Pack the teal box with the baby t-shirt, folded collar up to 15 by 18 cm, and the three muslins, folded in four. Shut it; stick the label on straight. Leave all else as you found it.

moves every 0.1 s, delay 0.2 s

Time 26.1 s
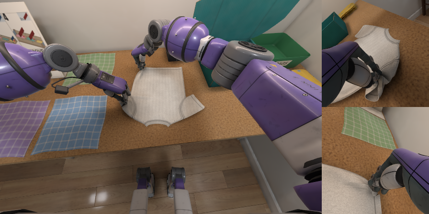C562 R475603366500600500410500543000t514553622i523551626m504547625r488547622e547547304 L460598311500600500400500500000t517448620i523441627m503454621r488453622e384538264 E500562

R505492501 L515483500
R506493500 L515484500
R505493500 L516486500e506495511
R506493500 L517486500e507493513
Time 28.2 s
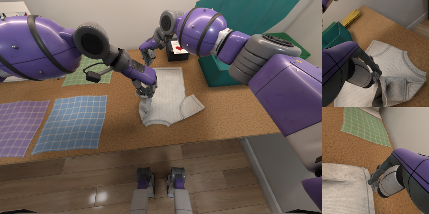C562 R485597366500600500410500543000t515547620i524552626m503547624r488551622e558544304 L487587312500600500400500500000t517448620i523441627m503454622r488453622e397536282 E500562

Ri499499500
hold
Rm499503501
Rt498497500i500498499 L501501500
R498499500t498494501i501501500m499505502r500502500 L504503500
R496498499t498490502i501504501m499508502r500505500 L508506500
R495497499t499486502i500510502m499511502r499511501 L511509500
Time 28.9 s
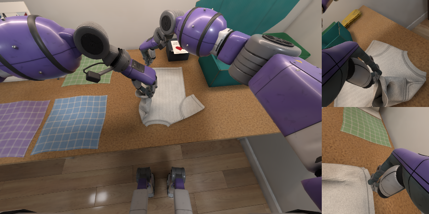C562 R485597366500600500410500543000t514547620i523553626m503548624r488551622e557544304 L487587312500600500400500500000t517448620i523441627m503454621r488453622e397536282 E500562

R494497499t500491501i500507500m500507500r500505500 L513510500
R493497500t501492501i499508500m500508500r500508500 L514511500
R493498500t501497501i499503499m501504499r500503499 L513511500
R494497499t501495501i498505499m501506499r500506500 L512512500
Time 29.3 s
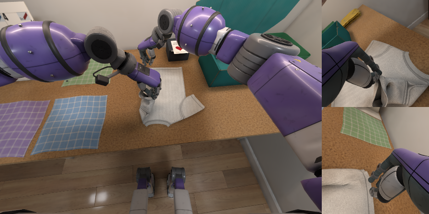C562 R483596366500600500410500543010t513534622i524560627m502558626r487559622e556543304 L492590312500600500400500500000t517448620i523441627m503454622r488453622e400538285 E500562

R494497499t501497501m501503500 L512513500
R494497499t501495500i499505499m501505500r500506500 L512513500
R493498499t501497501r500504500 L512513500e510504506
R493497499t501495501i499505500m501505500r500505500 L511514499
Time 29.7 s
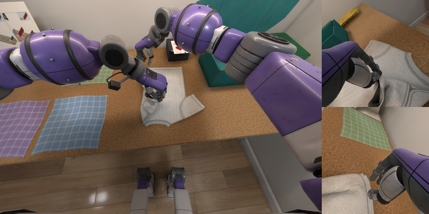C562 R481595366500600500410500543021t514529623i522565626m503565625r487565622e554543304 L497595312500600500400500500000t517448620i523441627m503454622r488453622e404542288 E500562

R494497500i499503500 L510513500
R496499500t500496500i499504500m500504500r500504500 L507511500
R497499500i500502500 L505507500
hold
